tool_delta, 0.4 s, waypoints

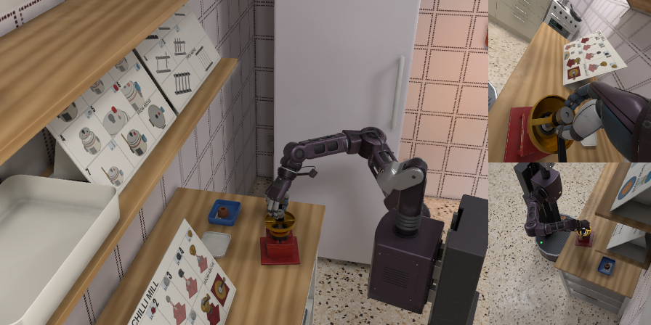R 89 1110 1457, 0 100 0, -64 0 -76, 36, tips 12 15 105, 20 64 106, 5 64 105, -8 34 56, -18 32 50. Base. Camera 1281, -1 53 85, 100 3 0

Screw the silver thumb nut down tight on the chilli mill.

R500501499500499450501t500500500i500500500m500501500r500500500l500500500 B500500500
